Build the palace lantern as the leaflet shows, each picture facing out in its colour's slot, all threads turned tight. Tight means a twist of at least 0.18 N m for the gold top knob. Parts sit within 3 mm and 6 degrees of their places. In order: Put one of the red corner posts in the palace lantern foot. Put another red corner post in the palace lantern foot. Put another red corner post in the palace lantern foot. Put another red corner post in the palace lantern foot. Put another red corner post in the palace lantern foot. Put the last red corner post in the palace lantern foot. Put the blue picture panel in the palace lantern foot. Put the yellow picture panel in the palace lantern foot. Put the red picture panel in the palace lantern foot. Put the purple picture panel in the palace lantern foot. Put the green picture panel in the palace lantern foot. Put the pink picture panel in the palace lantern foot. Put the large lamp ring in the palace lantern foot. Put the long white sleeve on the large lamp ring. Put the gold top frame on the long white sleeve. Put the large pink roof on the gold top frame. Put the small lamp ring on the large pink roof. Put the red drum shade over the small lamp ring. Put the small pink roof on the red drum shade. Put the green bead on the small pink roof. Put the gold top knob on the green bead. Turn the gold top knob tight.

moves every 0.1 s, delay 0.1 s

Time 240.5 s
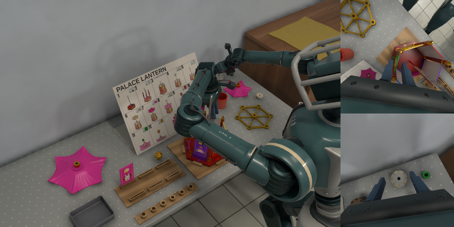C543 R568787633471581552587500549066e645724567 L551762525522597491461500408023e520704457

L451487497500489503500e493490487
L443493484501486503500e484494473
L441497470501483504500e478498460
L445499463501481505500e479496455
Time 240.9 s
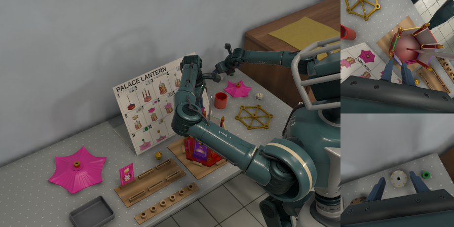C543 R568787633471581551587500549066e645724567 L533755524520598495475500403023e516700451

L450500457500480505500e481497451
L452500454500479505500e484498449
L454500452500479505500e488498450
L454500450499479505500e492499451
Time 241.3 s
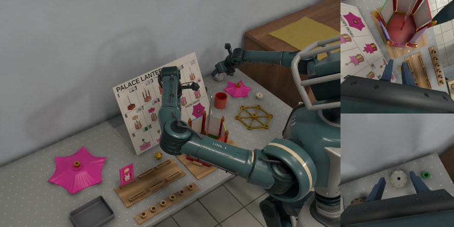C543 R568787633471581552587500549066e645724567 L511755507514599501504500400023e508699431

L455501449498480505500e496500453
L456502450498480504500e499502456
L456504450498481504500e500505461
L456504451498482504500e502504465
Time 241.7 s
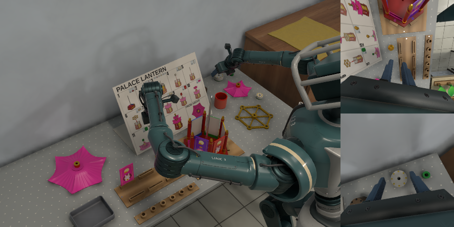C543 R568787633471581551587500549066e645724567 L491756486506600502533500406023e506699411

L456507454498485504500
L457509460498487503500
L465514472498491502500
L475516483499494501500
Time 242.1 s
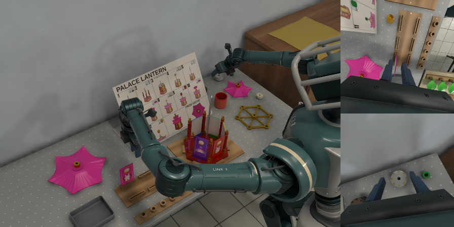C543 R568787633471581552587500549066e645724567 L473758467501600501554500416023e507702399

L487515493
L495512498
L499508500500500501500
L500506500
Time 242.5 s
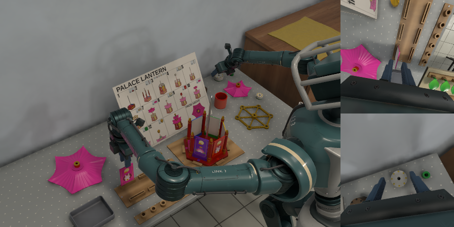C543 R568787633471581552587500549066e645724567 L466764462500600500558500419023e506704399

hold
hold
hold
hold
L500504501
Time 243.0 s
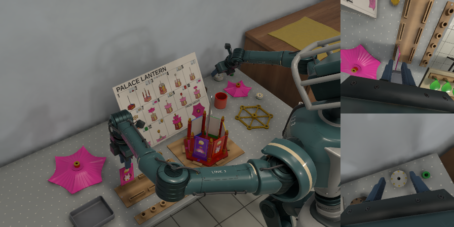C543 R568787633471581552587500549066e645724567 L466766462500600500558500419023e506705398

L500509501
L500514500
L500517499
L501515499e499501502
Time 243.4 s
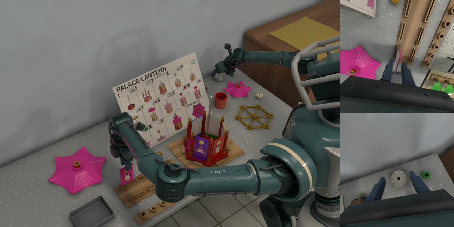C543 R568787633471581552587500549066e645724567 L466770462500600500558500419023e506706399

L500511500
L500505501
hold
L500500500
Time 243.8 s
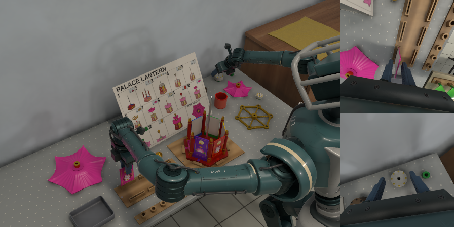C543 R568787633471581552587500549066e645724567 L466774462500600500558500419023e506707399

L500500500500500500477
hold
hold
hold
hold
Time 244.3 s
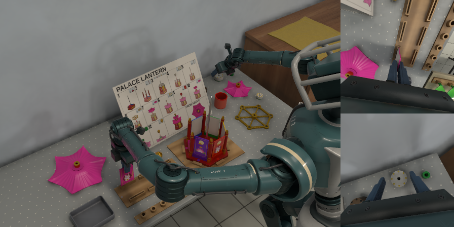C543 R568787633471581552587500549066e645724567 L466774462500600500558500419003e506707399

hold
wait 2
L500493500
L501485500499501500500
L505474504500506500500
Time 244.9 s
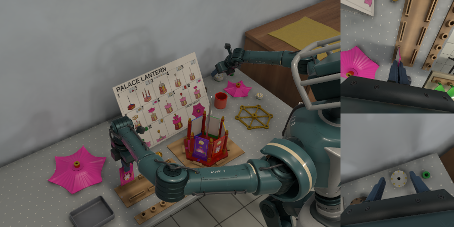C543 R567787633471581552587500549066e645724567 L466772462500600500558500419002e506707399

L511468509500514500500
L522470519500525500500
L531477527499533499500
L535487531499538499500e499491516
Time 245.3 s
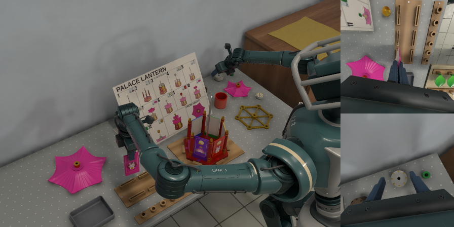C543 R568787633471581552587500549066e645724567 L473760468499600500535500406002e506703400

L534495530500539500500
L533500529500540500500
L531502528500540499500
L530504528500539499500
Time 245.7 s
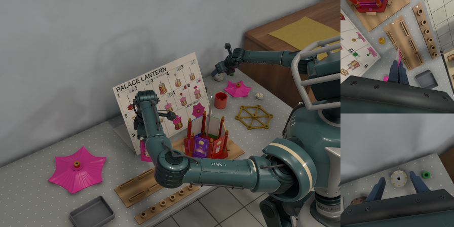C543 R568787633471581552587500549066e645724567 L487758480499600499478499402002e506701406

L530505528501539499500e500499521
L530505528501539500500e501497522
L531505528500540500500
L533504531500540500500
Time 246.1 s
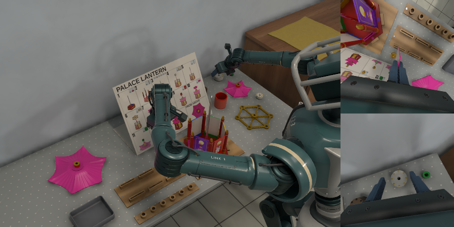C543 R568787633471581552587500549066e645724567 L500760492500600500429500430002e506701415

L536503532500539500500
L540500531500536500500
L542497528500532499500e507496530
L539500518500520499500
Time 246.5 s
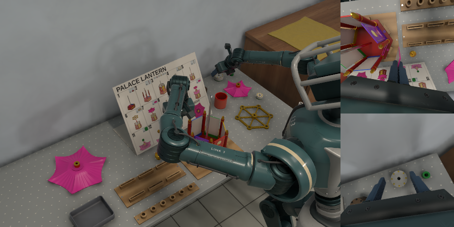C543 R568787633471581552587500549066e645724567 L515761505500600500403500477002e507701428

L531503508501508500500
L519507502501502500500
L508509501
L502509500
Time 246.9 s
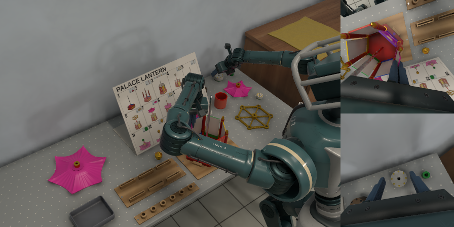C543 R568787633471581552587500549066e645724567 L527762508500600500400500490002e509701435

L500506500
hold
L499501500
hold
hold
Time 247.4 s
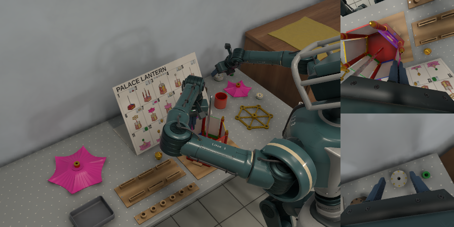C543 R568787633471581552587500549066e645724567 L527765508500600500400500490002e509702435

L499503499
L499507499
L499511499
L500511500
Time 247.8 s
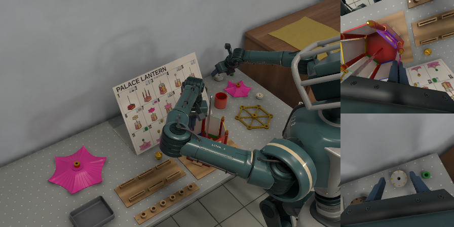C543 R568787633471581552587500549066e645724567 L526767508500600500400500490002e509703435

L500510500
L500509500
L500506500
hold
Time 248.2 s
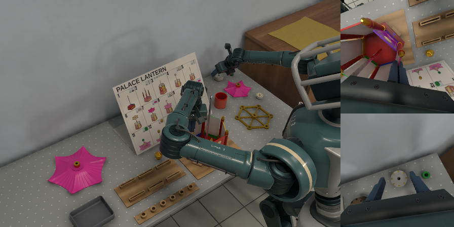C543 R568787633471581552587500549066e645724567 L527771508500600500401501490002e508705435

hold
L500500500500500500518
hold
hold
hold
